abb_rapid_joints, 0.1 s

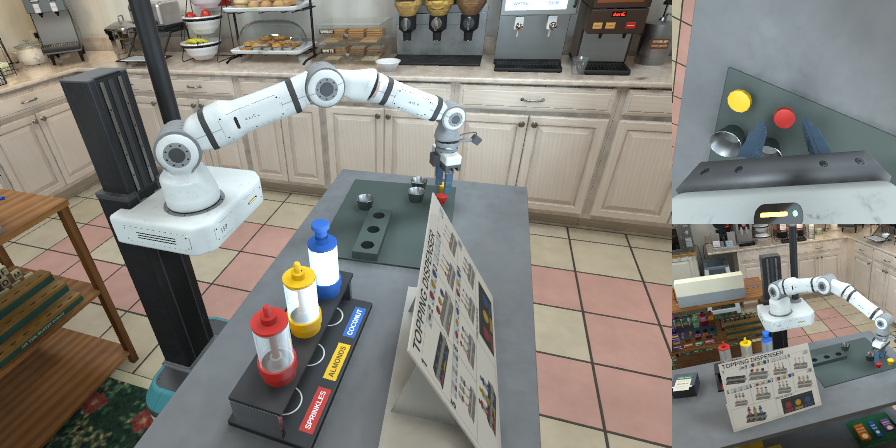R joints -30 68 47 1 66 -1, 693 372 67, -1 0 -100, 51 -86 -1, 51. Torso joints 546. Base. Camera 799 -819 690, -31 78 -54, 94 33 -6
MoveAbsJ [-30.3,67.7,47.2,0.6,65.5,-0.6], vmax, fine, tool0;
g_MoveTo 50.8;
Set_torso [545.6];
Set_base [0.0,0.0,0.0];

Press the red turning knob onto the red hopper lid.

MoveAbsJ [-30.3,67.6,47.5,0.6,65.2,-0.6], vmax, fine, tool0;
Set_base [0.1,0.0,0.0];
